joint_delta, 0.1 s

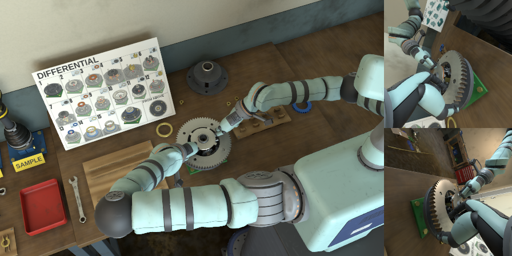R joints 60 15 -66 90 73 -58 -18, 404 152 96, 35 14 -93, -27 96 4, 18, tips 12 20 104, 12 63 106, 5 38 53. L joints 47 95 -80 126 76 -12 -32, 366 297 96, 36 7 -93, -26 97 -2, 18, tips 12 -19 104, 12 -62 106, 6 -37 53. Torso joints 294. Base. Camera -170 473 1180, 49 -18 -85, -37 -93 -1

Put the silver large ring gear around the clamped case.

R507493496495493488517485t506540479i508456476m500500500 L492499513502468477541485t506460479i509544475m500500500 B500500500
